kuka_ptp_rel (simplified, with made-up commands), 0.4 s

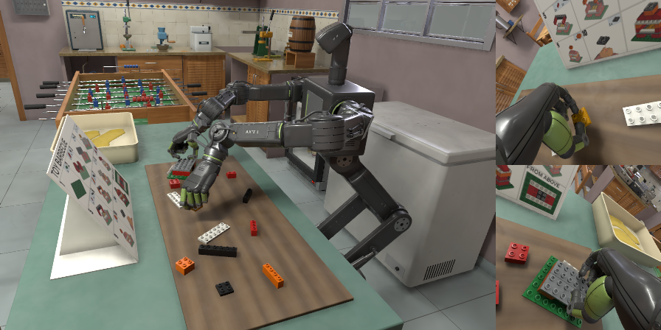R joints 88 4 -87 71 51 -87 82, 596 32 57, 0 -1 -100, 97 -25 0, 14, tips 17 27 106, 17 67 108, 6 44 74, -10 40 66, -22 39 60. L joints 106 51 -114 93 62 -76 92, 571 356 48, 0 -1 -100, -71 -71 1, 8, tips 17 -31 107, 18 -62 107, 6 -45 63, -10 -43 56, -22 -42 51. Torso joints 344. Base. Camera 606 1221 581, -19 -89 -42, -98 19 4

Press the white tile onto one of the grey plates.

R: PTP_REL {A1 0.02, A2 -1.00, A3 -0.25, A4 -0.98, A5 -0.44, A6 -0.21, A7 -0.16}
R: GRIP(14.5)
L: GRIP(0.0)
